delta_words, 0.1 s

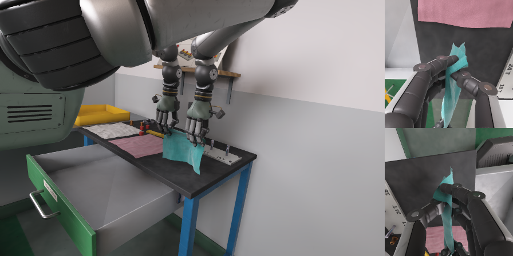R 42 222 668, -1 100 -1, -67 -1 -74, 0, tips 0 -8 146, 23 -5 144, 0 8 149, -23 -3 145. L -82 230 784, -2 100 0, 69 1 73, 0, tips 0 10 141, 23 6 143, 0 -7 145, -23 0 144. Base. Camera 1153, 3 25 97, 99 -11 0

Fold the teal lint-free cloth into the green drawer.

R left 22 down 2 near 15 tipnear 1 tipleft 1t500515493i500499500m500487495r500497499 L left 23 down 1 near 14 tipaway 0 open 1t500497499i500501500m500504498r500501499 B500500500
